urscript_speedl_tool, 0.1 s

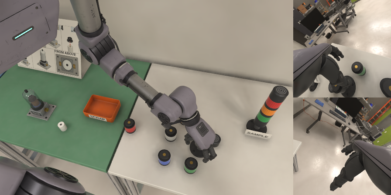R 211 664 -28, 0 100 0, 76 0 -65, 96, tips 15 -12 123, 26 105 124, 5 106 125, -16 106 122, -40 102 103. L 130 779 330, 0 100 0, -67 0 74, 71, tips 15 -4 125, 24 -90 125, 5 -90 125, -11 -40 66, -27 -38 60. Base. Camera 902, -6 80 59, 100 7 0

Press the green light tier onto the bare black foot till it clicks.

speedl(in_tool([0.000, 0.000, 0.000, 0.00, 0.00, 0.00]), a=5) # right
rq_move(0) # right
set_thumb([0.000, 0.000, 0.000]) # right
set_index([0.000, 0.000, 0.000]) # right
set_middle([0.000, 0.000, 0.000]) # right
set_ring([0.000, 0.000, 0.000]) # right
set_little([0.000, 0.000, 0.000]) # right
speedl(in_tool([0.078, -0.001, 0.105, -0.01, 0.00, 0.05]), a=5) # left
rq_move(63) # left
set_thumb([0.000, 0.000, 0.000]) # left
set_index([0.000, 0.000, 0.000]) # left
set_middle([0.000, 0.000, 0.000]) # left
set_ring([0.000, 0.000, 0.000]) # left
set_little([0.000, 0.000, 0.000]) # left
set_base([0.000, 0.000, 0.00])
